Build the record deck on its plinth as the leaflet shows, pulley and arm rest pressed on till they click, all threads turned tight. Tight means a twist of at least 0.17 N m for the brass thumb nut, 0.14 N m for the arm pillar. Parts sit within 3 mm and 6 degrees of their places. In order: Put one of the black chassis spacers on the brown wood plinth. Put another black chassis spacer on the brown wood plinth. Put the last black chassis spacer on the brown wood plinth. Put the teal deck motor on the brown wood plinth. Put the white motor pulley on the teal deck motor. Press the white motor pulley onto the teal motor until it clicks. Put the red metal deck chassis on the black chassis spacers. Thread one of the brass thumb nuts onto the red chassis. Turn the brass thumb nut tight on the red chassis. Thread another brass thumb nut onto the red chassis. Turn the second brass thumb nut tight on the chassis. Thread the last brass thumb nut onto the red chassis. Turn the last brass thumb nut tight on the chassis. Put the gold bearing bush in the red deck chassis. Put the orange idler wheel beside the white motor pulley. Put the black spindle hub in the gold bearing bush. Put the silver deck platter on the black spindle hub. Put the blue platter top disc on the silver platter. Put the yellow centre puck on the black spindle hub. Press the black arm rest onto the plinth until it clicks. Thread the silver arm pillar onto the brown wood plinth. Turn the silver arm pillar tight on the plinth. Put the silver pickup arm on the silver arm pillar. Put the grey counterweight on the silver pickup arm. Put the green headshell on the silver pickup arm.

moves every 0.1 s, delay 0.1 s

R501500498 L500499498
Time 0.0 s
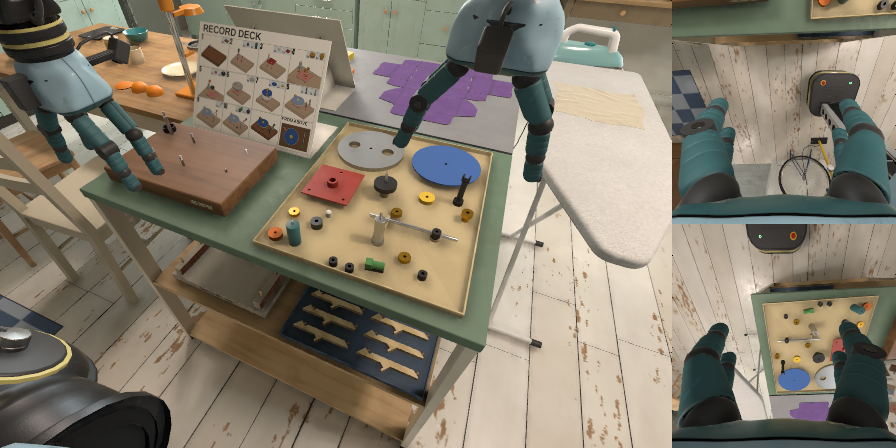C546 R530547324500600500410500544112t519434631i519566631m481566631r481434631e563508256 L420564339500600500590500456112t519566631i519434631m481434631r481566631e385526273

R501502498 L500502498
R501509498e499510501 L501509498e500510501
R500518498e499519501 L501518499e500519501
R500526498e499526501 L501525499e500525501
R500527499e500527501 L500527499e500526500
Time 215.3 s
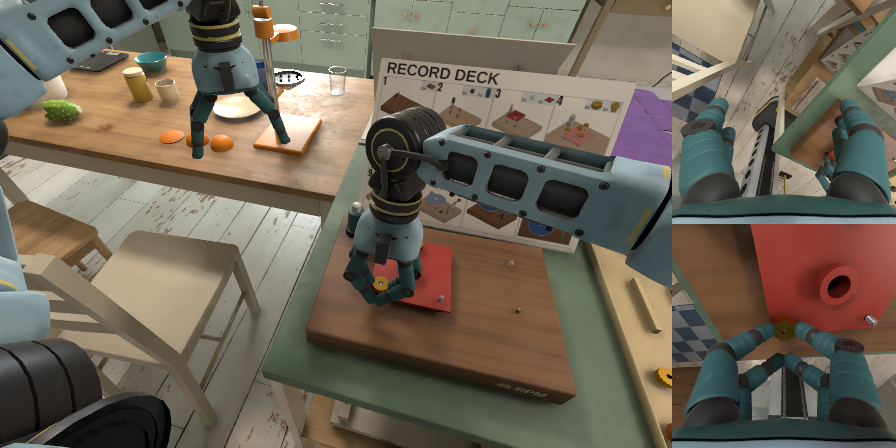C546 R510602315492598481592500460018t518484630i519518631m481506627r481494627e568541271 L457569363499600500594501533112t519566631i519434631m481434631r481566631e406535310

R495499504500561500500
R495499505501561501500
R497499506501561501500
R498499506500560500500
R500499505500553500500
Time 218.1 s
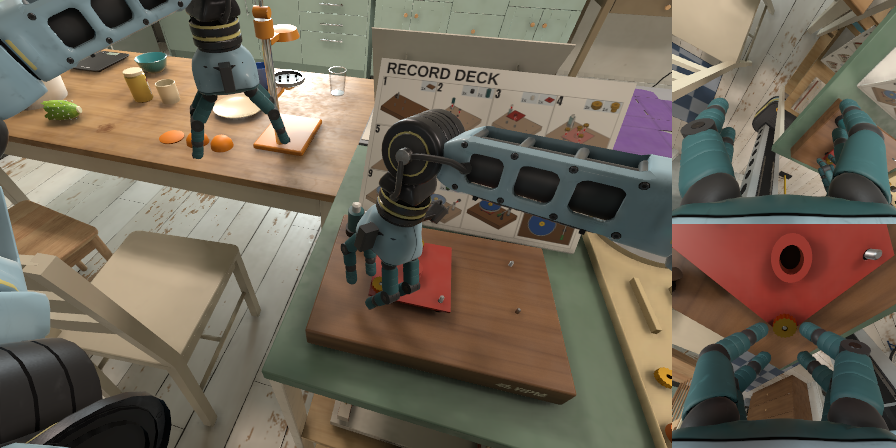C546 R509601316483598489555500416032t519476631i519524631m481523631r481477631e573539270 L457569363499600500594501533112t519566631i519434631m481434631r481566631e406535310

R507500494500436500500
R508501496500438500500
R507502497500446500500
R506502498500456500500
R504501498501473500500
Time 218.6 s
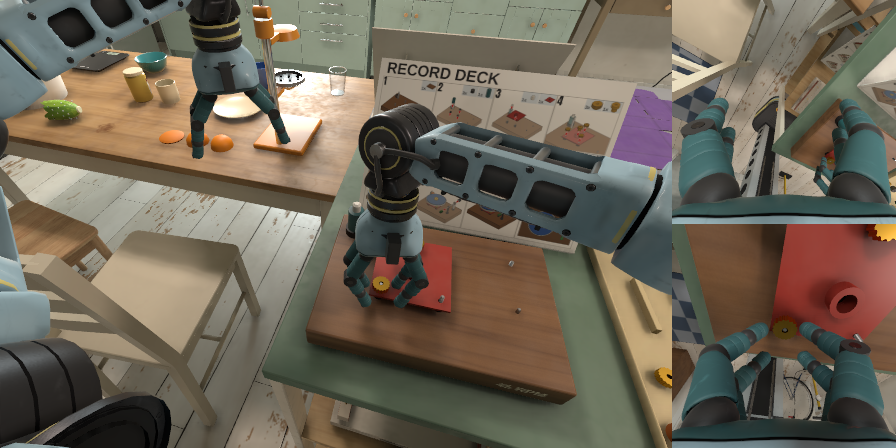C546 R512602314501598479600500505032t519476631i519524631m481524631r481476631e567542272 L457569363499600500594501533112t519566631i519434631m481434631r481566631e406535310

hold
hold
R501499499500500500500
hold
hold
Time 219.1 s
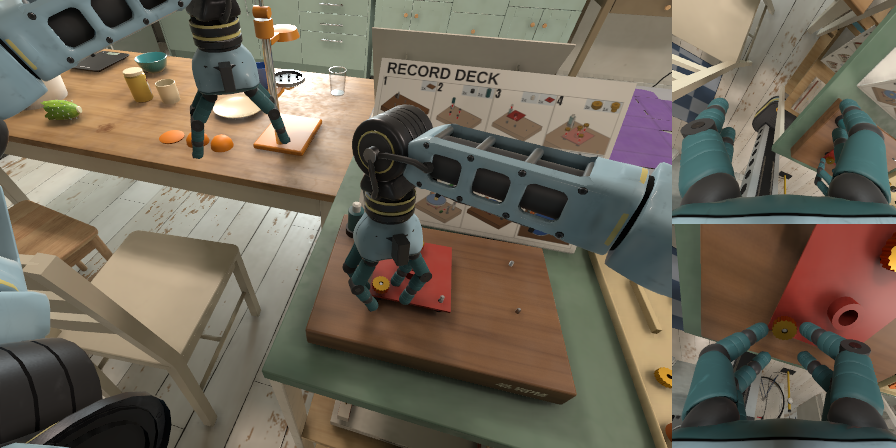C546 R513602314504598480598500522032t519476631i519524631m481524631r481476631e566542272 L457569363499600500594501533112t519566631i519434631m481434631r481566631e406535310

Rt500504500i500495500m500495500r500505500
hold
Rt500504500i500495500
Rt500504500i500495500m500495500r500504500
Rt500504500i500497500m500496500r500504500
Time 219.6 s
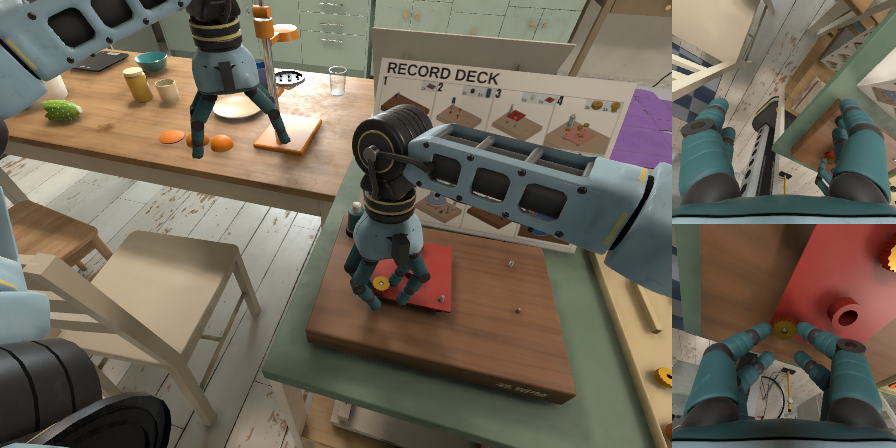C546 R513602314504598480598500522023t519480631i519520631m481519631r481481631e566542272 L457569363499600500594501533112t519566631i519434631m481434631r481566631e406535310

Rt500504500i500500499m500496500r500504500
Rt500503499i500492497m500494498r500506498
Rt500511496i500479492m500484493r500516493
R501500498500502500500t500517492i500470485m500475487r500525487
R499500498500512500500i500472486m500481489r500520489
